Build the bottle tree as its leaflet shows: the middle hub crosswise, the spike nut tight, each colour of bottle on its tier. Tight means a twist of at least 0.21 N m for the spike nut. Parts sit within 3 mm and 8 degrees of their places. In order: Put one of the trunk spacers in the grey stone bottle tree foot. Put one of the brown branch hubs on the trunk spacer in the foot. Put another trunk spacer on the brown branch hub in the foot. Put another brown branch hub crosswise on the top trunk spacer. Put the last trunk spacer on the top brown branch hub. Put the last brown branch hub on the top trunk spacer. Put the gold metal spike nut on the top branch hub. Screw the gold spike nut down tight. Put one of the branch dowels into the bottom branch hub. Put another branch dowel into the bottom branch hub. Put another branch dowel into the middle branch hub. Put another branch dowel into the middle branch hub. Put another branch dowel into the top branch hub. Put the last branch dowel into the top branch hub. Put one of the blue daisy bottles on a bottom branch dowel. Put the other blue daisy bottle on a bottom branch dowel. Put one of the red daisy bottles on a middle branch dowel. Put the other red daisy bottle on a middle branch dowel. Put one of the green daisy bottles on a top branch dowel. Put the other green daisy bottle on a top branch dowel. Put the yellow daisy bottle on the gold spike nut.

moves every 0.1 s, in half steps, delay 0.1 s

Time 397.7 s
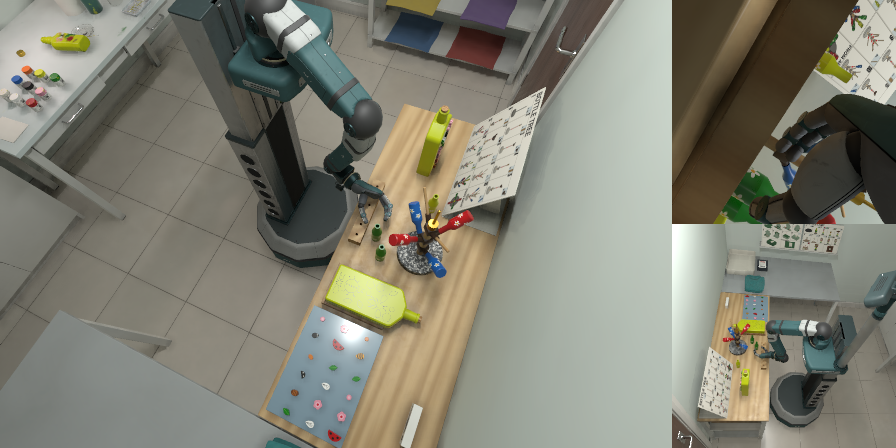C566 R511777372513523404599501513051t515514624i521580625m505579626e500678395

hold
R502506486502502500500
R505514470500506500500
R504516462500506500500
R504514462500506500500
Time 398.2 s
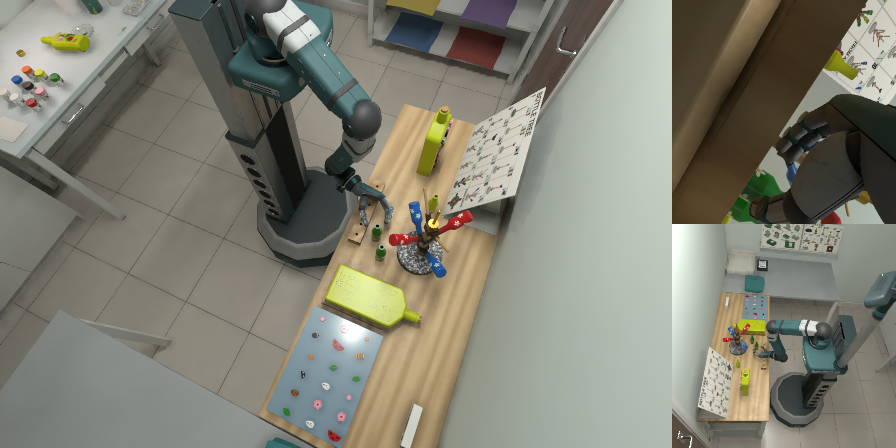C566 R512778369511524403599501511051t515514624i521580625m505579626e499678394

R503510470500506500500
R500508480
R501504490
hold
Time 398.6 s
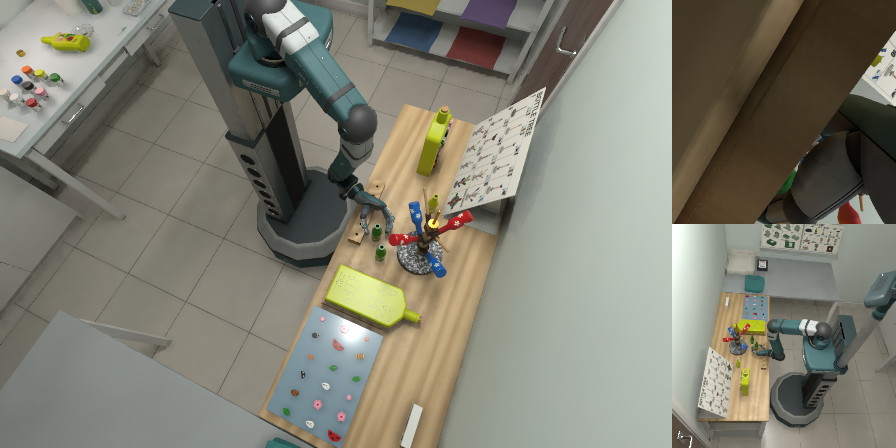C566 R512781363507523403600501508051t515514624i521580625m505579626e496679392

hold
R500500500
Rt500506500i500495500m500495500
hold
Rt500505500i500495500m500495500
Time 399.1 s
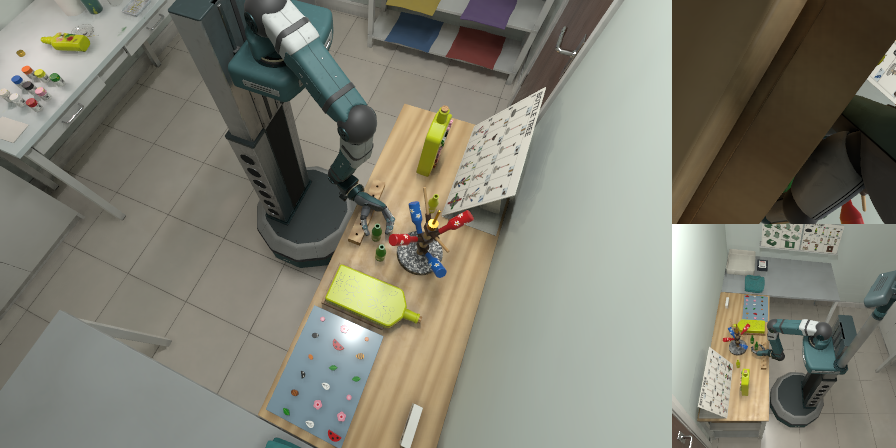C566 R513781362507524403600501508048t515515624i521578625m505578626e496679392

Rt500504500i500495500m500495500
Rt500504500i500495500m500495500
Rt500504500i500495500m500495500
Rt500504500i500495500m500495500
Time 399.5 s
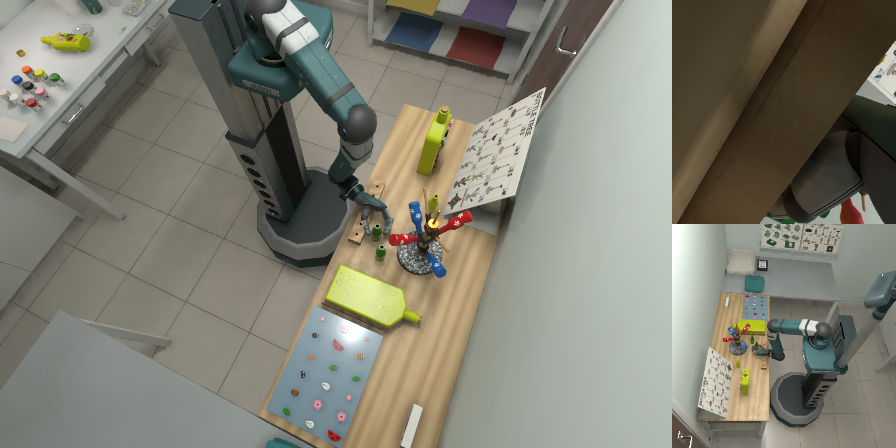C566 R513781362507524403600501508035t516521624i521571625m505571626e496679392

Rt500505500i500495500m500495500
Rt499500500i500495500m499497500
Rt500504499i500498499m500499499
Rt500509498i500497499m500498499
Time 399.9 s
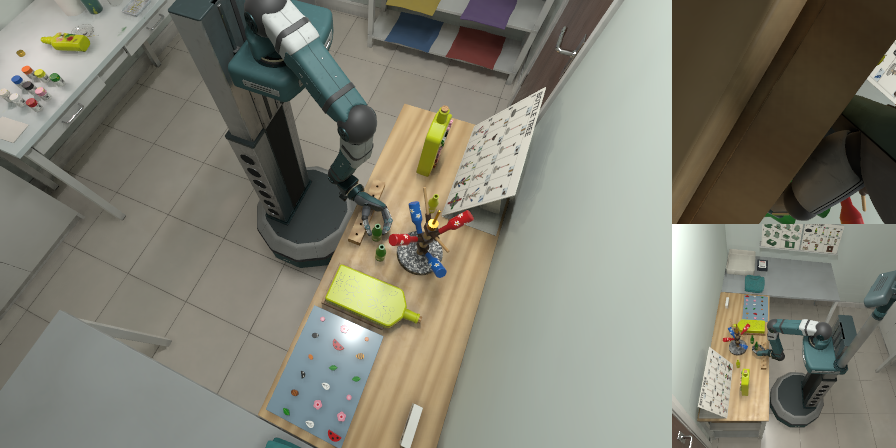C566 R513781362507524403600501508030t515522625i521567626m504567626e496679392

Rt501513497i500496498
R500496500i500494499m500497499
R500472498502500498500i500493499m500495499
R500442496505502495500m500495498
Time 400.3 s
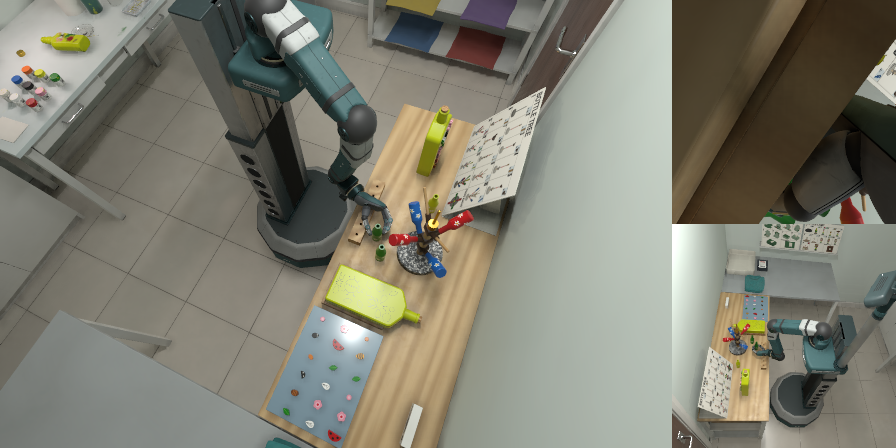C566 R513781362507524403600501508028t516525624i521567625m504568626e496679392

R505416491516506484500
R510400483530512471500
R513392475539516462500
R513394471543518457500
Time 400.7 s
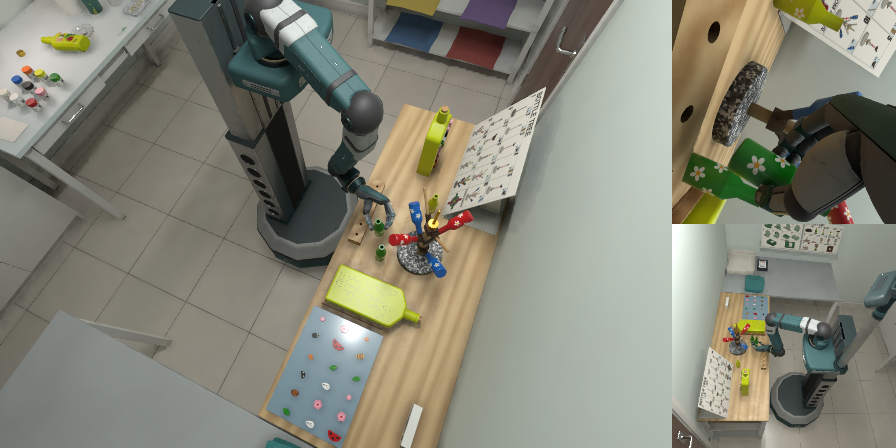C566 R514765361506535406599488502028t516524624i521567626m504567625e499661388

R514396469544520453500
R512396469544522453500
R512398469542522453500
R512398469542522451500
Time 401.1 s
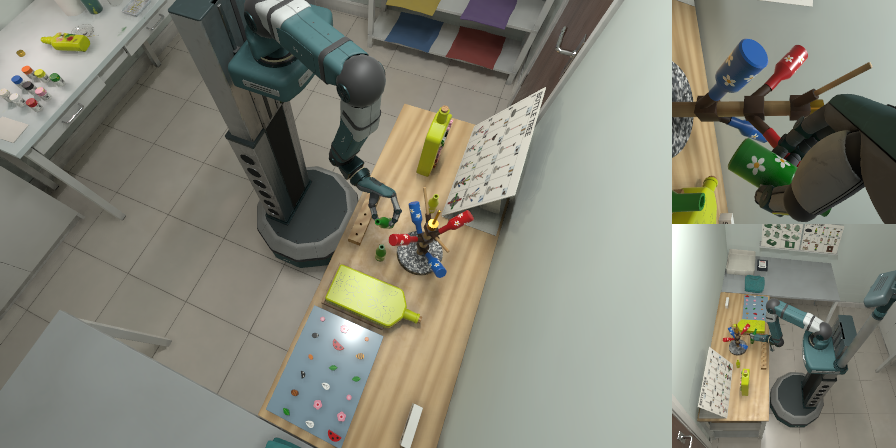C566 R517743355510561421589459479028t516524624i521567626m504567625e497633385

R512400469542522451500
R511400471542524453500
R511400471542524451500
R509400471540524450500
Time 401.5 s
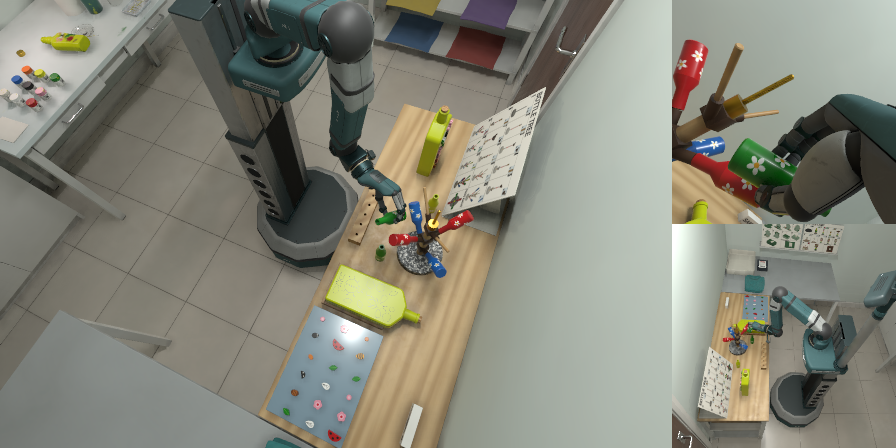C566 R520722350523577441565443450028t516524624i521567626m504567625e490608388

R510404469538524450500
R512410469538524450500
R516422468540524450500
R518436464540524452500
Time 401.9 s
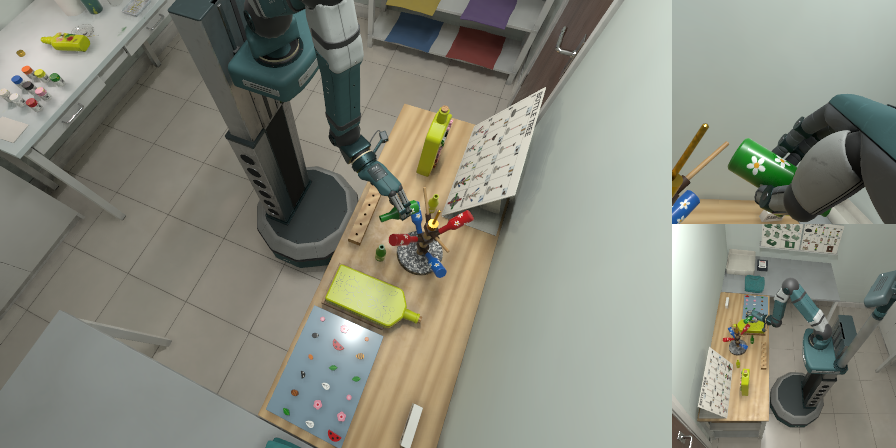C566 R523702344544580459531443424028t516524624i521567626m504567625e481589396

R521452458540524452500
R523466456542524453500
R528484453542526453500
R532498451542526453500
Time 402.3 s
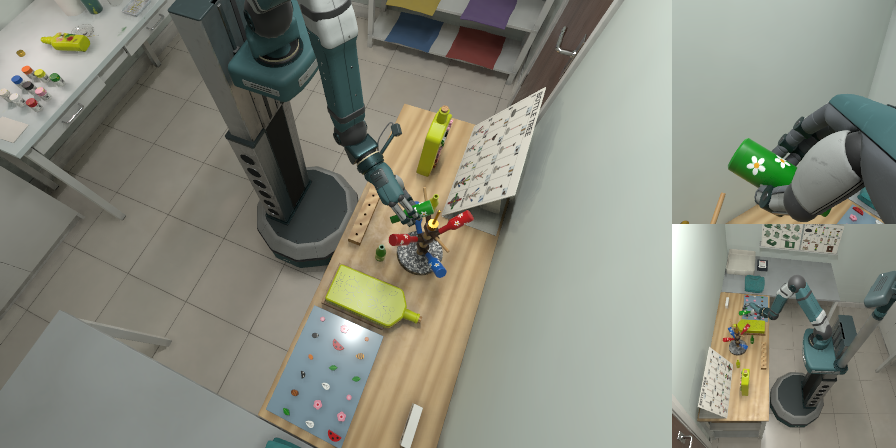C566 R529690336566570473499465406028t516524624i521567626m504567625e476582401

R538514448542526453500
R541528446542526455500
R541536444544528455500
R541538444544528455500
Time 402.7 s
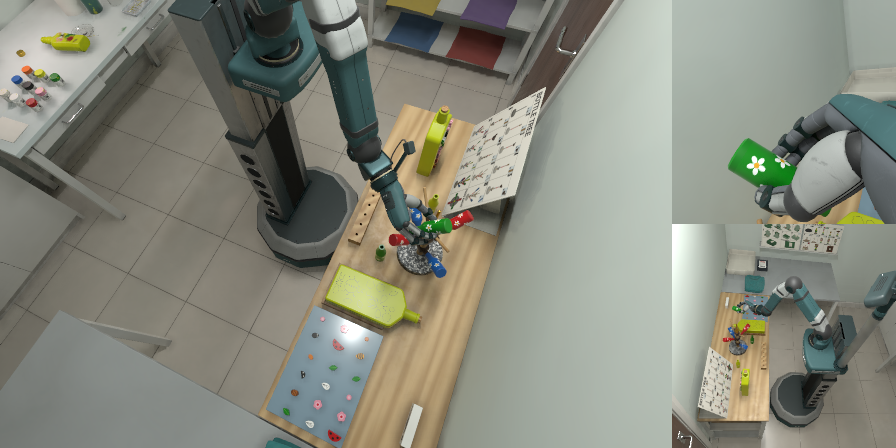C566 R538692326583552478474501403028t516524624i521567626m504567625e480588397

R543540445543530457500
R542540447541530458500
R540536450539528462500
R533534460534524468500
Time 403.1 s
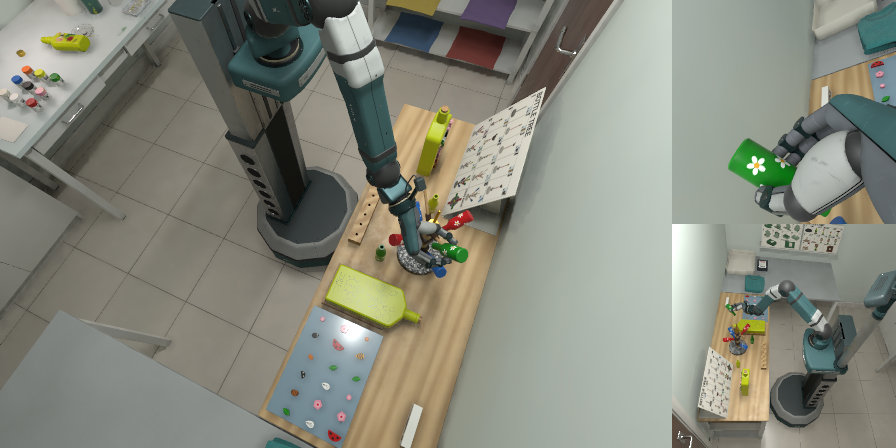C566 R548700314591530473462541417028t516524624i521567626m504567625e485599391

R518530480523518478500
R506528499513510489500
R501516506505504495500t499510498i500492498m500496499
hold
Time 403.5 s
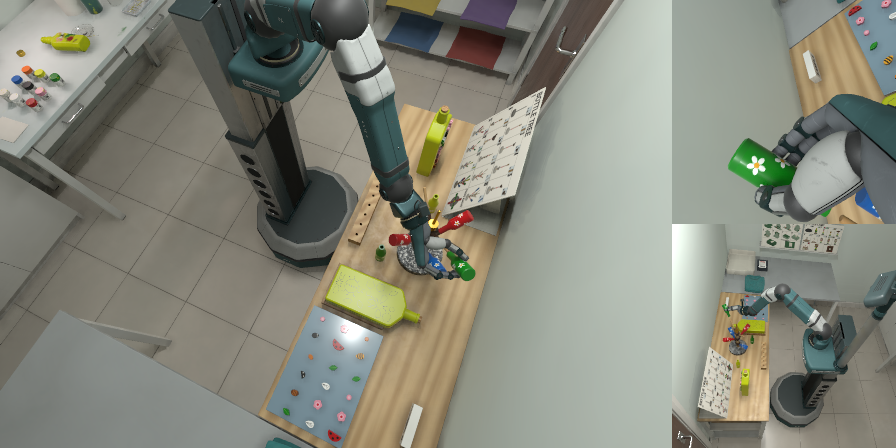C566 R554706309592520466461562432028t516524624i521567626m504567625e489606388

R498500500500500500500
hold
R500500502
R499506510
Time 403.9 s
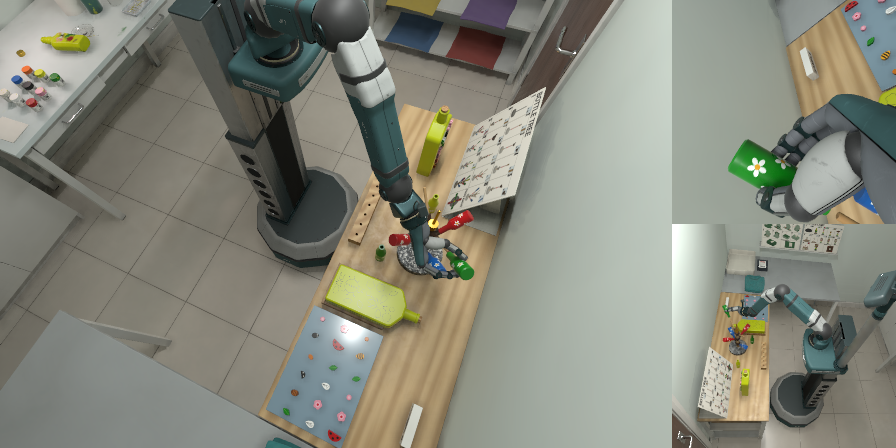C566 R554707309592520465461563433028t514524624i521566626m504567626e489607388

R498512518500500498500
R497518522t502511498i499493498
R495522524500500498500
R494532532500498498500
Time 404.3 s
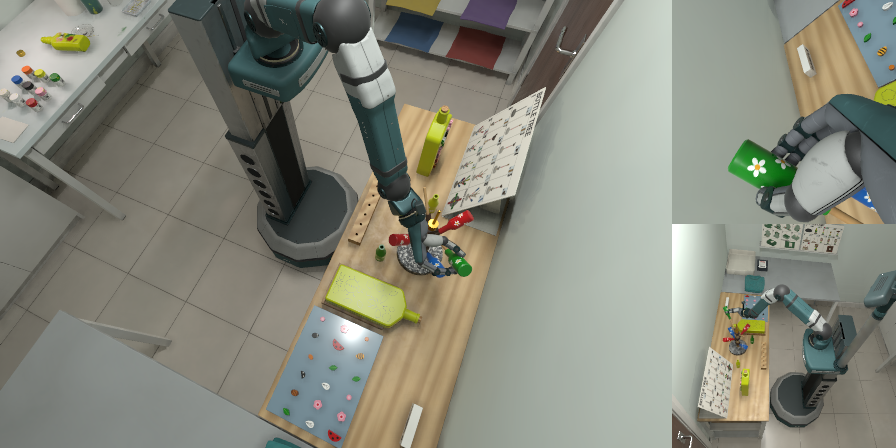C566 R553709312592519465462563433028t514524624i521566626m504567626e490607388

R491540541500498498500
R491542545500498498500
R491542543500498498500
R494534536500498498500
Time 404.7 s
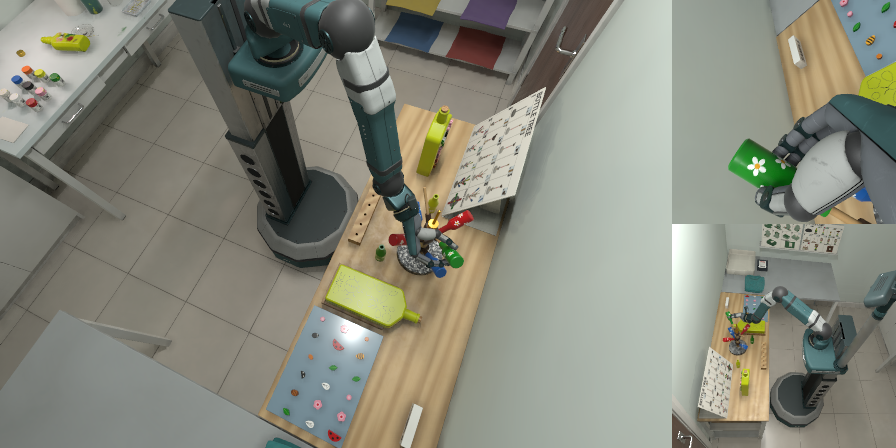C566 R551717320593517467464564432028t515524624i520567625m504567625e492611388

R495522524
R498512514
hold
R500502502500500500500
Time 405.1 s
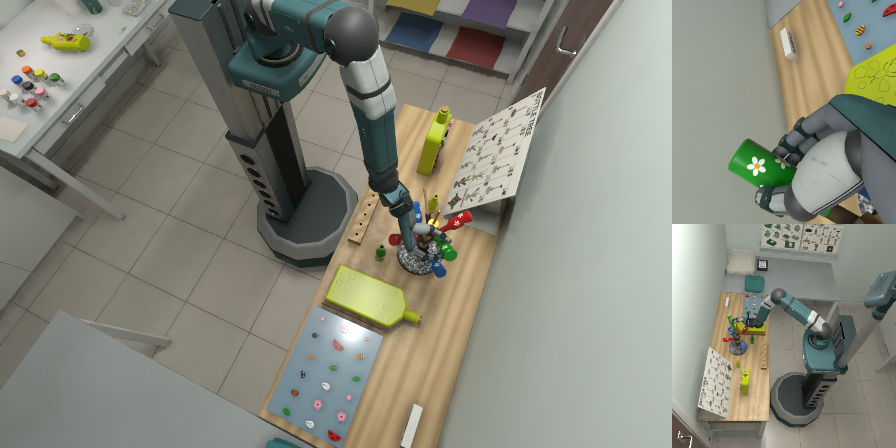C566 R550722326593516468465564432028t515524624i520567625m504567626e494614388

hold
Rt500508498i500495498m500497499
Rt500503500i500498500m500499500
R498500502t500499500i500501500m500501500
Rt500497500i500503500m500503500
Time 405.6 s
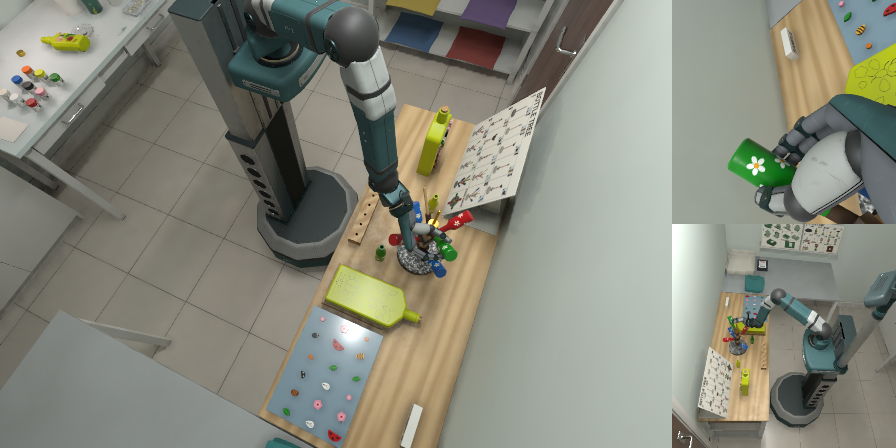C566 R550722326593516468465564432029t516524624i521567625m504567626e494614388

R494498503t500495500i500505500m500505500
R475494511500502500500t499489500i500512500m500511500
R450490518496504500500t499493500i500509500
R423490525483502504500
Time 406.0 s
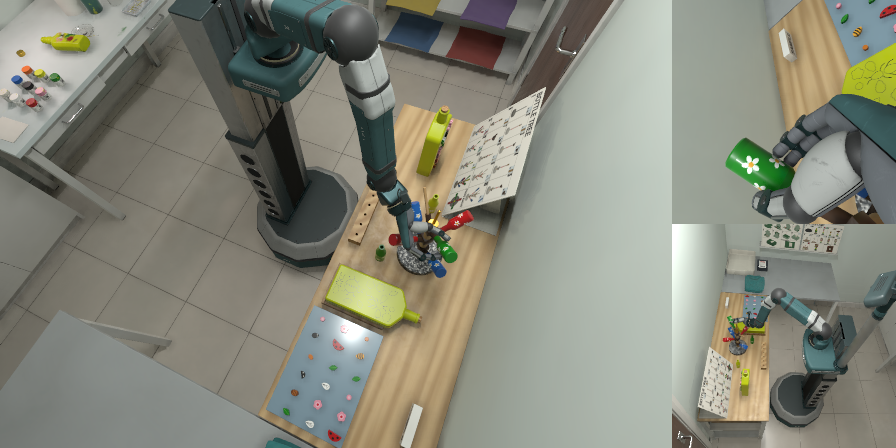C566 R548722327593517467464564432042t515518625i521574626m504574626e493613388

R404492529469498510500
R391496534454496517500
R385506537447498522500
R395536538452498531500
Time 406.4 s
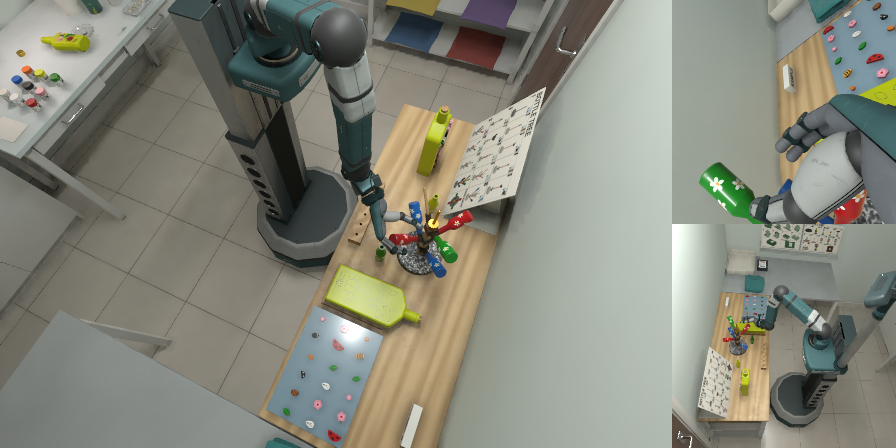C566 R528720333592516464461546420051t515514624i521579626m504580626e487613383

R415572536461496540500
R442600529477494542500
R465616522491494539500
R480624518500492536500
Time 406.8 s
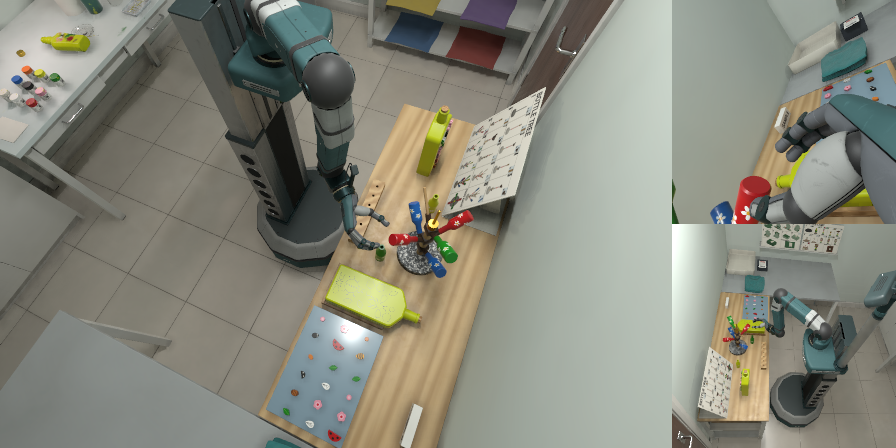C566 R510734340587530461456511411051t515514624i521579626m504580626e482630375

R488622515504490535500
R493612511506490531500
R495598509507490527500
R495574507506492521500
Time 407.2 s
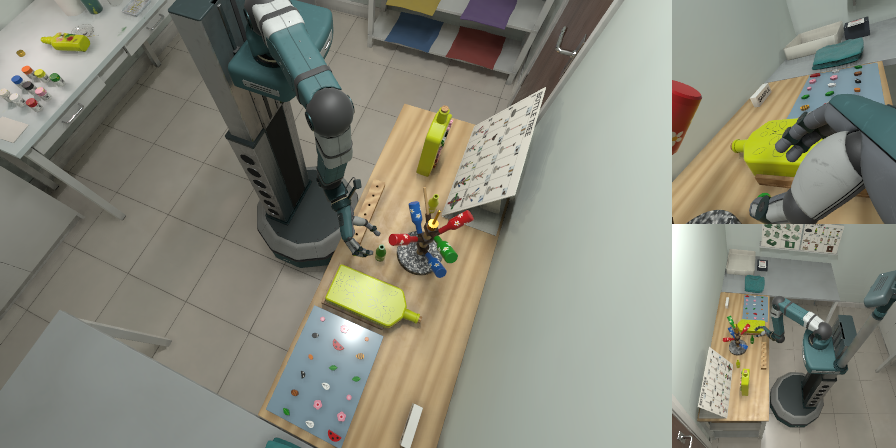C566 R507760344579552468461502408051t515514624i521579626m504580626e482649374

R498548504504494515500
R498522502
hold
R498500500
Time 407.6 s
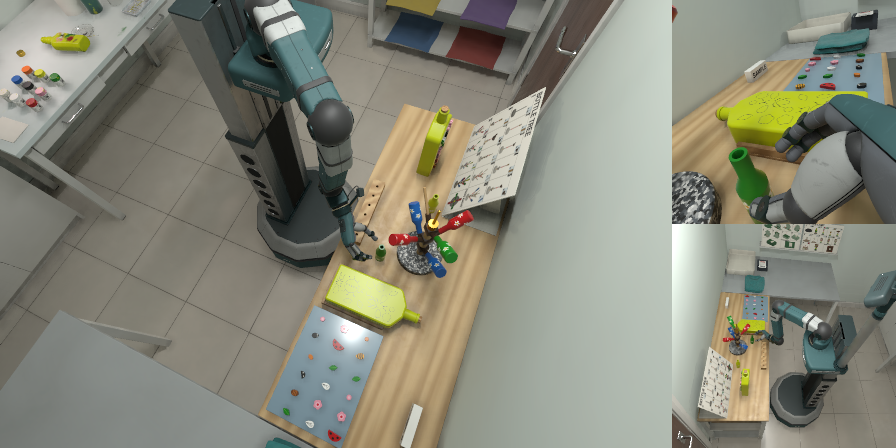C566 R506772345575561473465500406051t515514624i521579626m504580626e481656374

hold
R502502498
R513512495500498500500
R521522492500496500500
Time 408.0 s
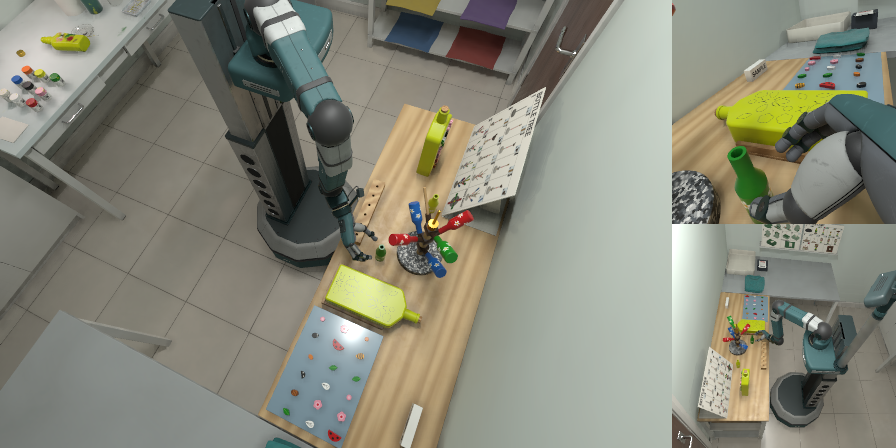C566 R506773345574561473466500406051t515514624i521579626m504580626e481656374

R527528491500496500500
R527530491500494500500
R523522493
R515516496
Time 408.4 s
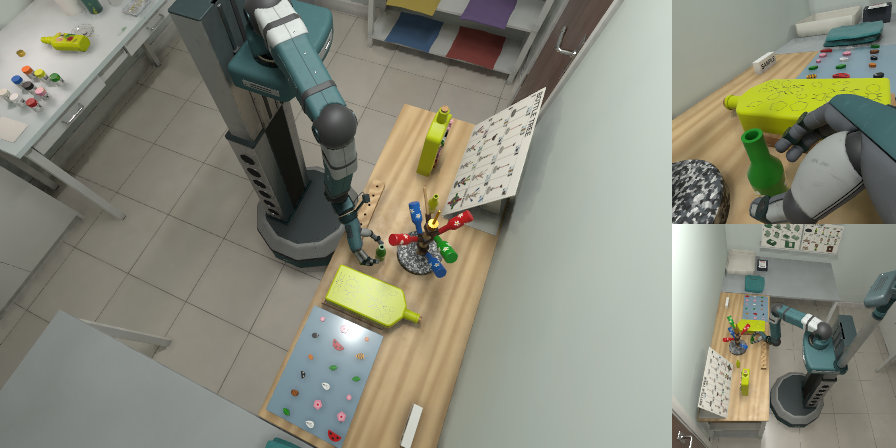C566 R512779343575561475469500405051t515514624i521579626m504580626e483661376

R508508497500498500500
hold
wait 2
Rt500507500i500495500m500494500
hold
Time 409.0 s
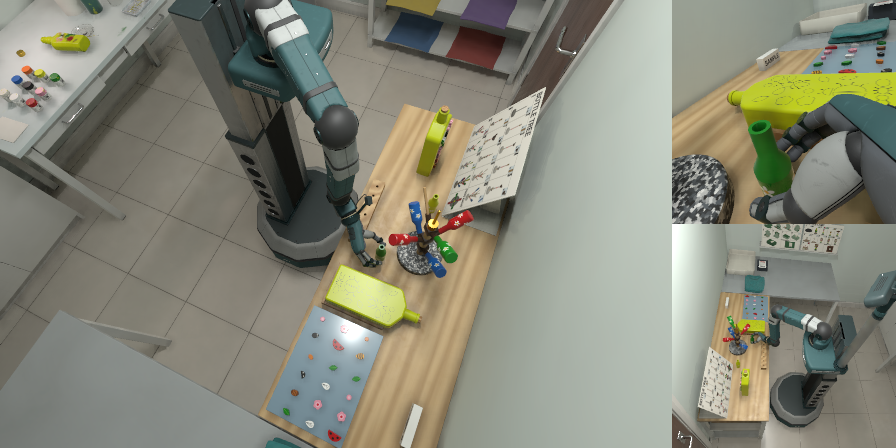C566 R514780343576561476470500405051t515514624i521579626m504580626e484663377

Rt500506500i500494500m500494500
Rt500505500i500494500m500494500
Rt500504500i500494500m500494500
Rt500504500i500494500m500494500
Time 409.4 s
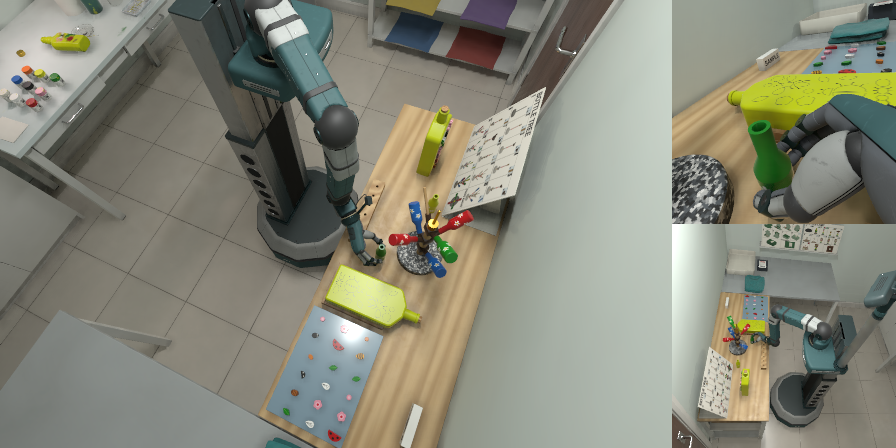C566 R514780343576561476470500405036t515521625i521572626m504572626e484663377

Rt500505500i500494500m500494500
Rt500500499i500494500m500499500
Rt500504499i500498499m500498499
Rt500507499i500498499m500497499
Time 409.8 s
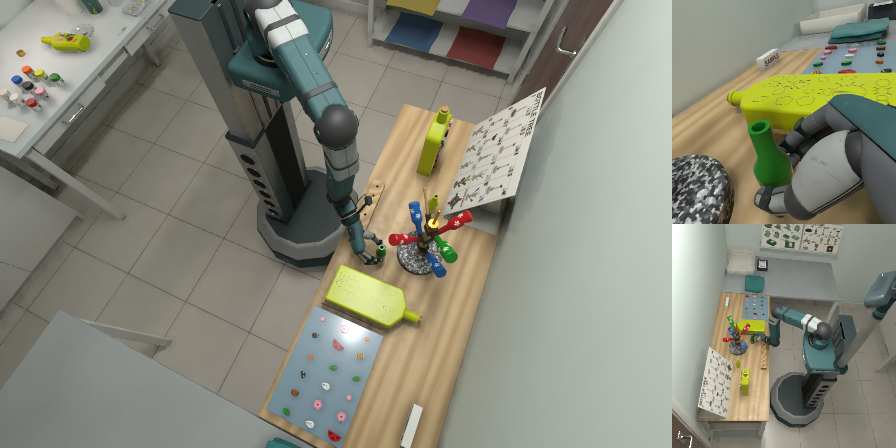C566 R514780343576561476470500405030t515522625i521566626m504568626e484663377

R499490506500498504500t501508499
R502472518499492512500i500497499
R506462537495482524500t500506499m500497499
R509468559492470535500
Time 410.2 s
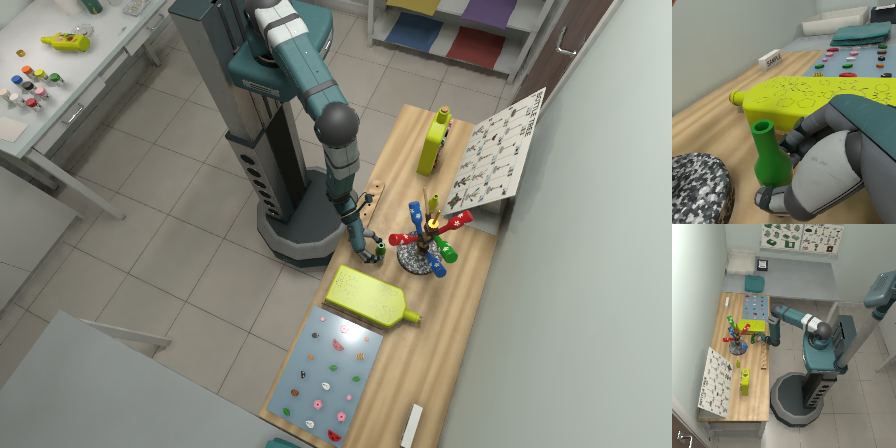C566 R514778344574564478472499404029t515523625i521567626m504568626e485659377

R513476578489460543500
R514478584489454545500
R516478584489452545500
R519482583487450545500
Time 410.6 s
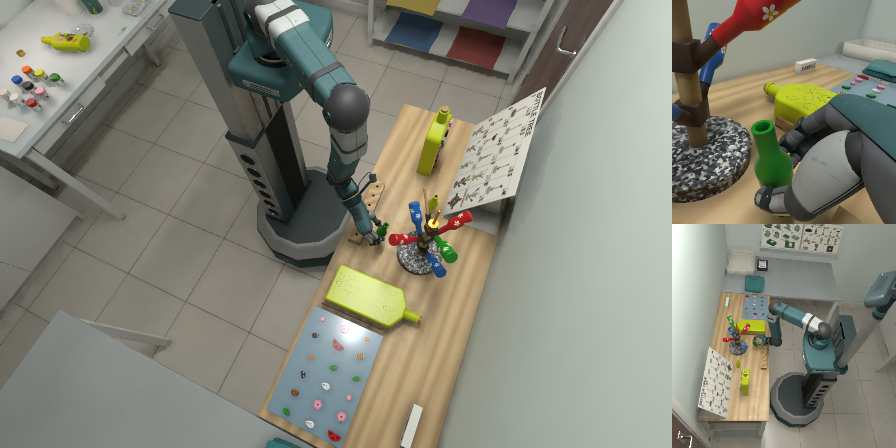C566 R515772360556582490501487401029t515523625i521566625m504568626e491648379

R521486579487446543500
R526490571487446541500
R531494562485446539500
R538500553486444537500
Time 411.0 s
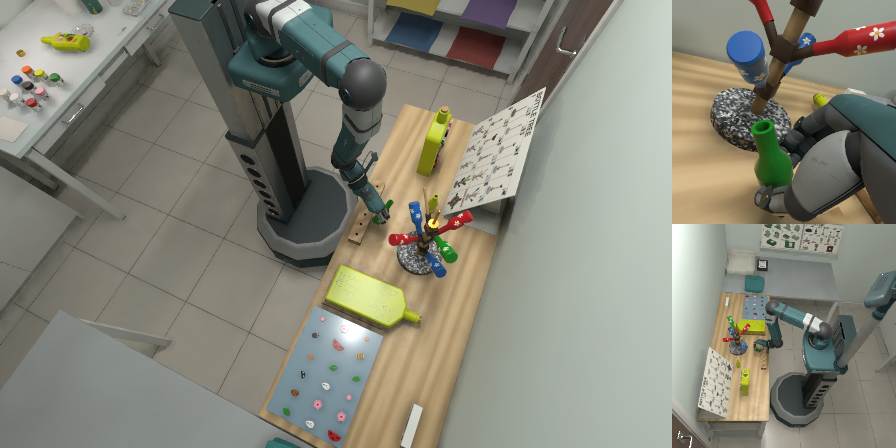C566 R517770376529596497543484411029t515523625i521566625m504568626e500639386

R548512540486444537500
R560524521486444537500
R562536507488452531500
R552548500491462523500
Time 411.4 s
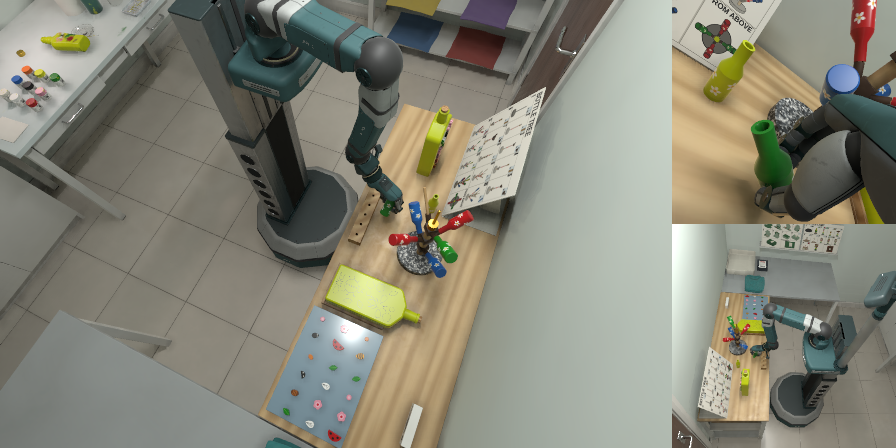C566 R526773384504600492578492438029t515523625i521566625m504568626e508635395

R532548500496478514500
R514536502502496504500
R504522500506510497500
R500514498509516493500
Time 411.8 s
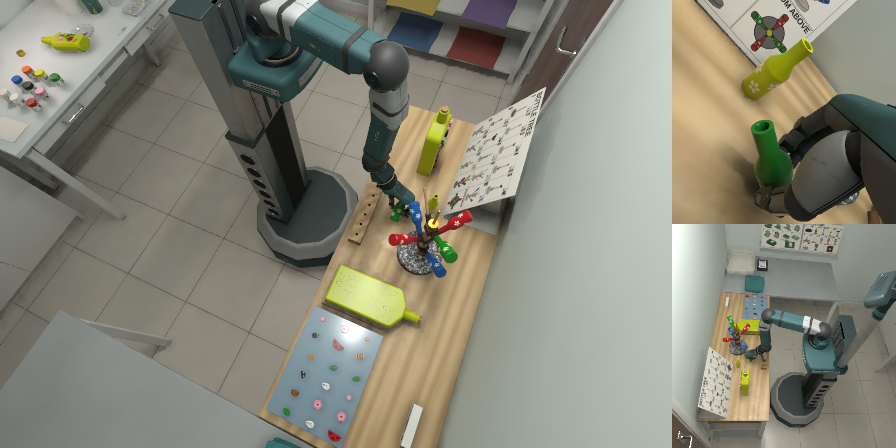C566 R533782383494599489588500453029t515523625i521566625m504567626e511641398

R498510498511518491500
R498506498511520491500
R498504498511520491500
R498502498511520491500
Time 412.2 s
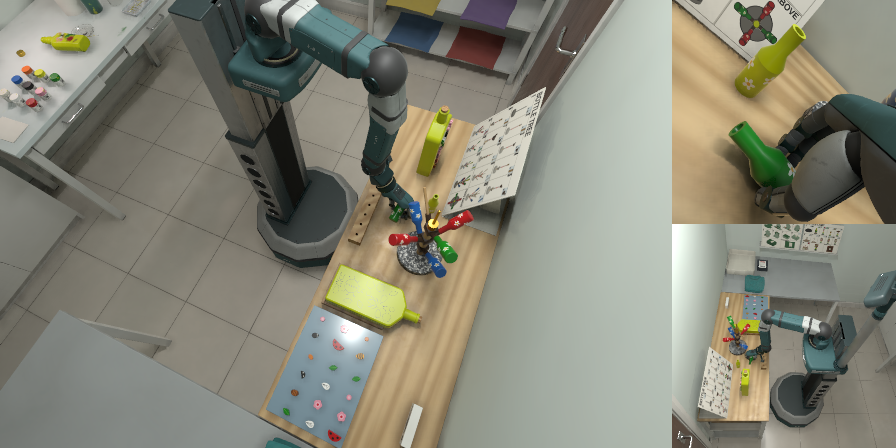C566 R533784383498600497581500441029t515523625i521567625m504567626e510644397

R498502498511520491500
R498502498509520491500
R498504500509520491500
R498504500509520491500
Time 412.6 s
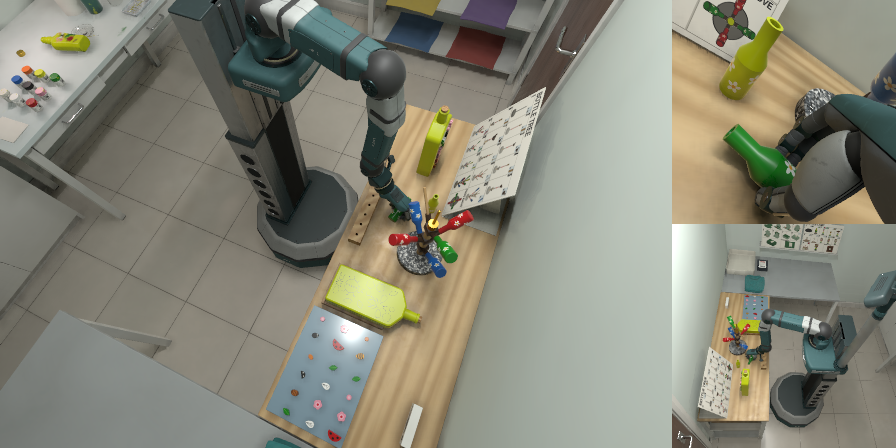C566 R533785383505600504571500430029t515523625i521567625m504567626e510644396

R498502498509520489500
R496500498510524485500
R496502498510526481500
R496502500510526481500
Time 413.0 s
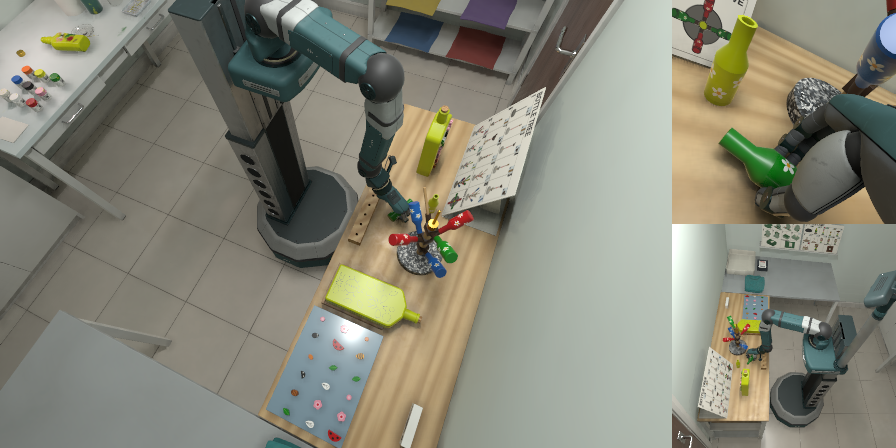C566 R533785383515598510559499420029t515523625i521567625m504567626e509646395

R494502499510528481500
R494502499511528479500
R496502500511526479500
R494504499511526477500
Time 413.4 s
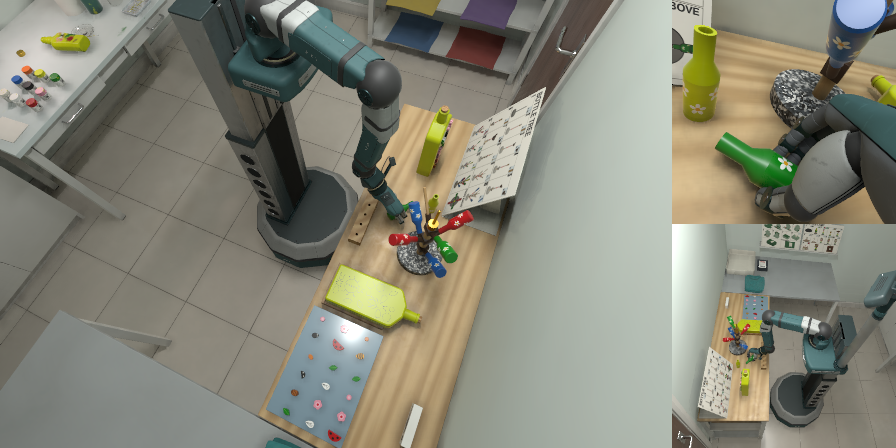C566 R532785383531594513542499409029t515523625i521567625m504567626e508650394

R494502499509526475500
R494502499507524475500
R496502500505522472500
R494504501505520470500t502506499
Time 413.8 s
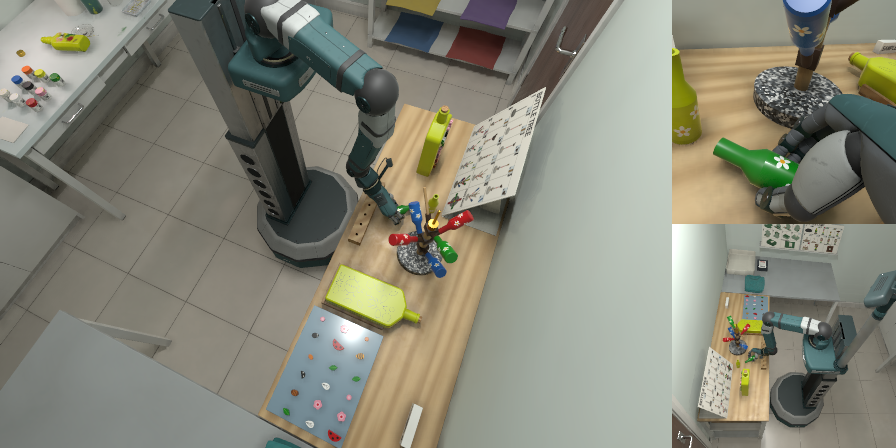C566 R532785383550586512524500403029t514523625i521567625m504567626e507655394

R496504502505518474500
R496502502505514478500
R496502500502510484500
hold
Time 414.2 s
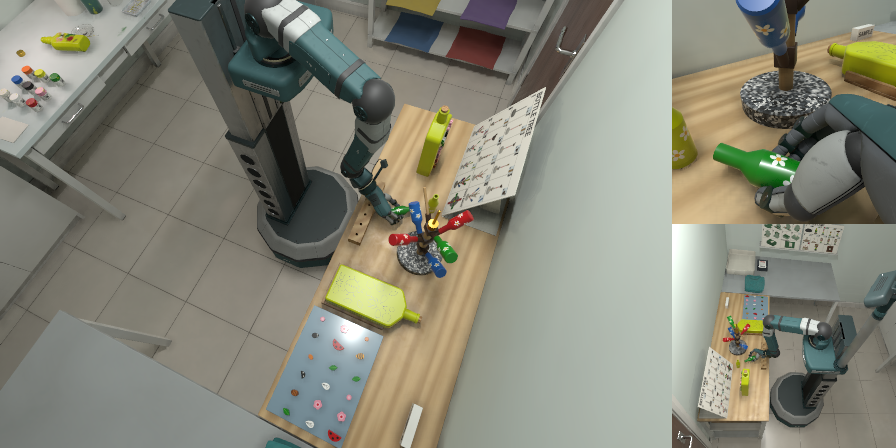C566 R532786383566575507511500401028t515524624i521567625m504566626e506662394

R500500500
R500498500500500500500
hold
Rt501509498i500494499m500499499
